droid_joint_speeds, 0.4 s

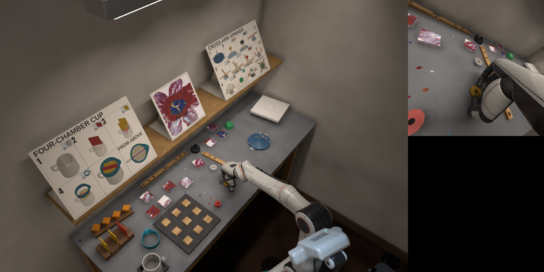R joints 3 1 114 -24 34 15, 629 -34 797, 0 0 -100, 97 -26 0, 14, tips 24 41 154, 25 91 156, 9 61 97, -14 57 86, -30 57 78. Torso joints 256. Base. Camera -181 663 2202, 59 -40 -70, -55 -83 0

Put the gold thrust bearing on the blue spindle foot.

[0.00, -0.01, -0.02, 0.01, 0.03, -0.03, 1.00, 0.000, 0.000, 0.000, 0.000, 0.000, 0.000, 0.000, 0.003, -0.016, 0.001, 0.001, -0.010, -0.004, 0.005, -0.011, 0.000, 0.000, 0.000, 0.000]
